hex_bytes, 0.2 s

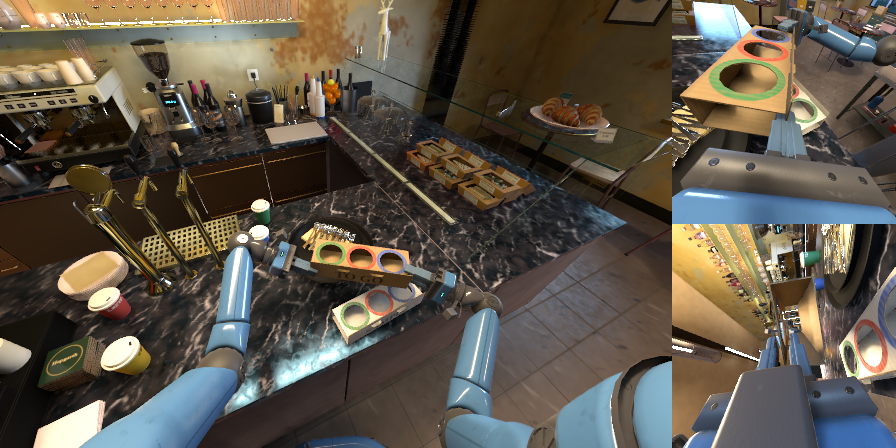R 216 607 430, -89 -7 46, -6 100 2, 18. L -71 616 440, 90 42 -10, -13 2 -99, 1. Base. Head -5 43. Camera 1716, 0 69 73, 100 0 0

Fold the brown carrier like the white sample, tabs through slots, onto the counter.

7FE8037D4800800800CDB7EA7EA7C0800800800FFF800800800800800
